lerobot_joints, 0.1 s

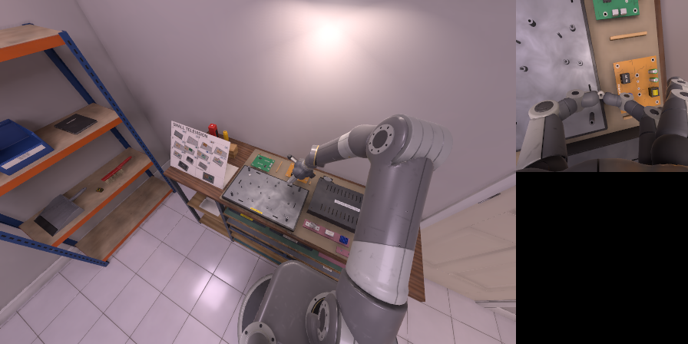R joints -9 46 16 102 3 21 17, 616 288 950, 16 31 -93, 97 -21 10, 6, tips 0 -17 158, 30 114 166, 0 12 160, -30 114 166. Torso joints 880. Base. Head 28 52. Camera 7 192 1742, 54 29 -79, 47 -88 0
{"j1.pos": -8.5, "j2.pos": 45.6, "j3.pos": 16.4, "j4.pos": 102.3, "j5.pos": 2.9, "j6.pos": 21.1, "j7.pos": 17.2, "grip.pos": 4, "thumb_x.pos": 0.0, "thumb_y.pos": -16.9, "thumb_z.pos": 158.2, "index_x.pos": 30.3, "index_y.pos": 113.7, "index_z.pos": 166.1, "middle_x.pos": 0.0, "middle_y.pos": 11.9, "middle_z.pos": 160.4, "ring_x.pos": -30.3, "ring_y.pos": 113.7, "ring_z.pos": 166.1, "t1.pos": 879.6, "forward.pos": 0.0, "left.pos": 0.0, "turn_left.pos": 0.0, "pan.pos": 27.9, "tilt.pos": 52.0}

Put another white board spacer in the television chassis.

{"j1.pos": -11.8, "j2.pos": 47.7, "j3.pos": 18.5, "j4.pos": 99.8, "j5.pos": -0.1, "j6.pos": 23.3, "j7.pos": 13.5, "grip.pos": 0, "thumb_x.pos": 0.0, "thumb_y.pos": -15.1, "thumb_z.pos": 157.1, "index_x.pos": 30.3, "index_y.pos": 113.6, "index_z.pos": 166.2, "middle_x.pos": 0.0, "middle_y.pos": 8.4, "middle_z.pos": 158.6, "ring_x.pos": -30.3, "ring_y.pos": 113.6, "ring_z.pos": 166.2, "t1.pos": 879.6, "forward.pos": -0.1, "left.pos": 0.0, "turn_left.pos": 0.0, "pan.pos": 27.8, "tilt.pos": 51.9}
